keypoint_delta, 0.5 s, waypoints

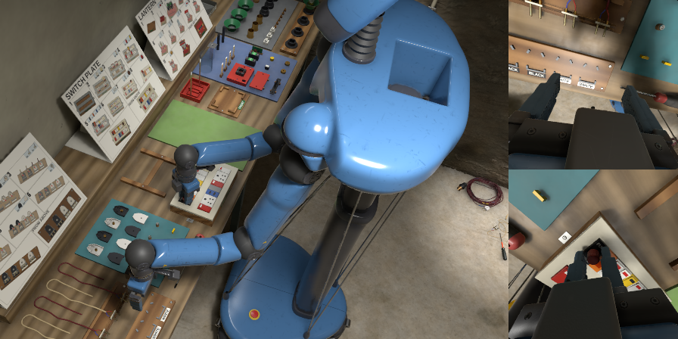R -72 1436 970, 0 100 0, -62 0 79, 25. L -158 1382 599, 0 100 0, 28 0 96, 94. Base. Camera 1508, 9 79 61, 99 -11 0

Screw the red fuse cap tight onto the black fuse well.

R500500500515501547484501452 L500500500 B500500500
